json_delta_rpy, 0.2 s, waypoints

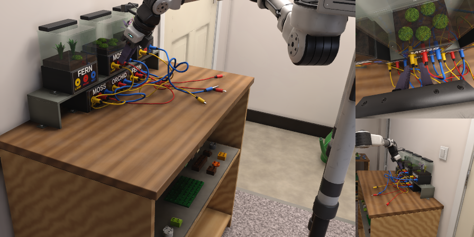R 805 4 148, 50 1 -87, 3 -100 0, 25. Camera 166 1032 525, 35 -83 -44, -91 -42 5

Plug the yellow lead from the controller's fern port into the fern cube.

{"arm": {"position": {"x": -33.9, "y": -13.3, "z": 6.0}, "rotation": {"roll": -0.1, "pitch": 0.5, "yaw": 13.5}}}
